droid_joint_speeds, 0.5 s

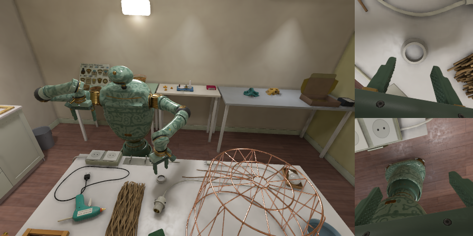R joints 127 45 -79 121 -107 132 -147, 372 -175 241, 0 0 -100, 0 -100 0, 110. L joints 112 44 -101 73 132 -107 103, 602 327 82, 0 0 -100, 65 -76 0, 58. Torso joints 247. Base. Camera 1253 419 794, -86 -2 -51, -4 100 3

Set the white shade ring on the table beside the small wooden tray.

[0.00, 0.00, 0.00, 0.00, 0.00, 0.00, 0.00, 0.00, -0.10, 0.00, 0.02, -0.02, -0.08, 0.10, -0.06, 0.47, 0.000, 0.000, 0.000, 0.000]
